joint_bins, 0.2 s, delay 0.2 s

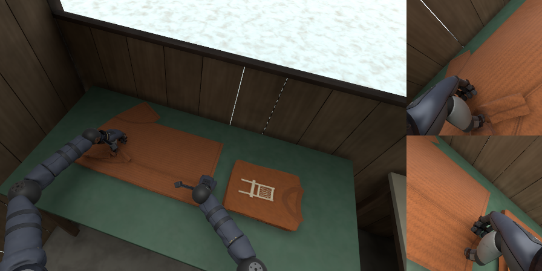R joints 81 15 -93 74 -129 61 -119, 660 -1 25, 0 0 -100, 99 16 0, 38, tips 16 21 125, 21 73 125, 4 73 125, -13 74 122, -28 76 109. L joints 70 58 -73 62 79 -48 3, 667 481 27, 0 0 -100, -100 1 0, 47, tips 15 -16 124, 21 -78 125, 4 -78 125, -13 -78 121, -28 -80 109. Torso joints 615. Base. Camera 208 -152 1078, 56 22 -80, 46 -89 7

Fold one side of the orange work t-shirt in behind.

128 127 128 126 129 127 126 100 128 128 128 128 128 128 128 128 128 128 128 128 128 128 128 128 126 128 125 128 128 127 125 128 128 128 128 128 128 128 128 128 128 128 128 128 128 128 128 128 128 128
